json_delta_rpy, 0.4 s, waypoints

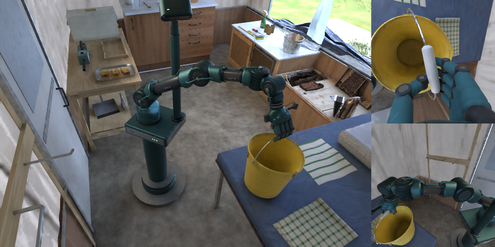R 109 817 1067, 17 37 -91, 63 67 39, 0, tips 0 -9 142, 35 5 145, 12 5 145, -12 3 145, -35 2 145. Camera 1021 771 1862, -67 -33 -67, -44 90 0

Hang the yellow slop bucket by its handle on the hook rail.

{"arm": {"position": {"x": 17.1, "y": -19.1, "z": 34.6}, "rotation": {"roll": 1.3, "pitch": 1.0, "yaw": -2.1}, "thumb": {"thumb_x": 0.0, "thumb_y": 5.5, "thumb_z": -2.8}, "index": {"index_x": 0.0, "index_y": -1.6, "index_z": -0.8}, "middle": {"middle_x": 0.0, "middle_y": -2.6, "middle_z": -1.3}, "ring": {"ring_x": 0.0, "ring_y": -4.0, "ring_z": -2.0}, "little": {"little_x": 0.0, "little_y": -1.6, "little_z": -1.0}}}
